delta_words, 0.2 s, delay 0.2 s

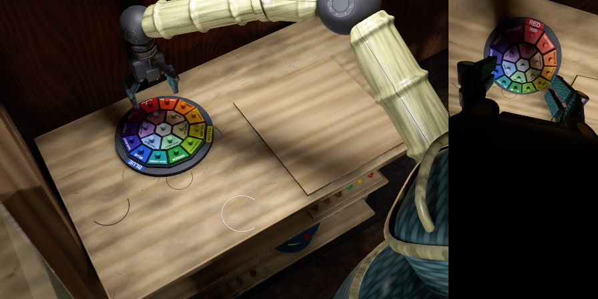R -223 1017 920, 0 100 0, 90 0 44, 99. Base. Camera 1188, -3 81 58, 100 4 0

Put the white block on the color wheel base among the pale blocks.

R left 9 up 32 away 11 tipaway 0 open 13 B500500500
